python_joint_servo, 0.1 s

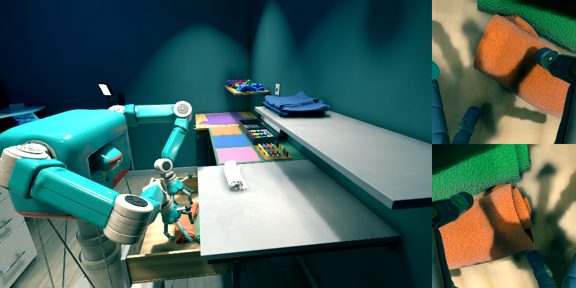R joints 71 29 -93 111 38 -73 -105, 397 -44 668, 38 12 -91, -76 -52 -39, 79, tips 0 -46 123, 96 0 108, 0 46 123, -93 0 111. L joints 94 34 -125 124 -147 58 112, 370 143 666, 38 -6 -92, 84 -39 38, 79, tips 0 46 123, 90 0 114, 0 -46 123, -94 0 110. Torso joints 336. Base. Camera 580 -790 1298, -4 94 -33, 100 3 -3
right.servo_j([1.242, 0.508, -1.626, 1.941, 0.664, -1.272, -1.828])
right.gripper.move(0.079)
right.move_thumb(0.000, -0.046, 0.123)
right.move_index(0.096, 0.000, 0.108)
right.move_middle(0.000, 0.046, 0.123)
right.move_ring(-0.093, 0.000, 0.111)
left.servo_j([1.638, 0.600, -2.182, 2.171, -2.566, 1.005, 1.950])
left.gripper.move(0.079)
left.move_thumb(0.000, 0.046, 0.123)
left.move_index(0.090, 0.000, 0.114)
left.move_middle(0.000, -0.046, 0.123)
left.move_ring(-0.094, 0.000, 0.110)
torso.move(0.336)
base.move(0.000, 0.000, 0.000)

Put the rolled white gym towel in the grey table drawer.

right.servo_j([1.285, 0.541, -1.586, 2.023, 0.728, -1.338, -1.798])
right.gripper.move(0.056)
right.move_thumb(0.000, -0.034, 0.123)
right.move_index(0.096, 0.000, 0.109)
right.move_middle(0.000, 0.034, 0.123)
right.move_ring(-0.097, 0.000, 0.108)
left.servo_j([1.714, 0.635, -2.155, 2.249, -2.474, 1.040, 1.973])
left.gripper.move(0.056)
left.move_thumb(0.000, 0.034, 0.123)
left.move_index(0.097, 0.000, 0.109)
left.move_middle(0.000, -0.035, 0.123)
left.move_ring(-0.096, 0.000, 0.108)
torso.move(0.334)
